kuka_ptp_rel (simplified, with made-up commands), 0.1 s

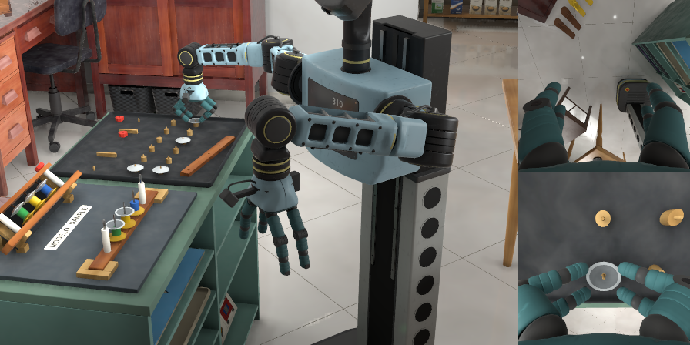R joints 103 121 -106 65 86 -83 -12, 108 -748 19, 0 0 -100, 73 -68 0, 32, tips 19 -25 109, 19 24 109, -19 24 109, -19 -24 109. L joints 125 53 -111 68 -74 105 -77, 519 401 276, 0 0 -100, 0 -100 0, 112, tips 19 66 131, 19 -66 131, -19 -66 131, -19 66 131. Torso joints 605. Base. Camera 1094 1363 947, -45 -78 -43, -86 51 -2

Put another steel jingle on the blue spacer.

R: GRIP(32.8)
